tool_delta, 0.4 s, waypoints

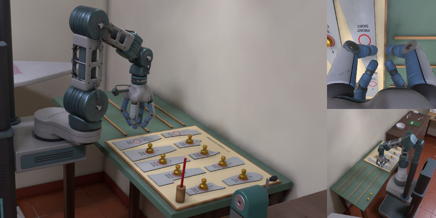R -54 711 1711, 0 100 0, 25 0 97, 30, tips 0 -24 157, 25 0 158, 0 24 157, -24 0 157. Base. Camera 770, 2 35 93, 100 -7 0

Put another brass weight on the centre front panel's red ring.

R626605499499501500499t500500500i500500499m500500500r500500499 B500500500
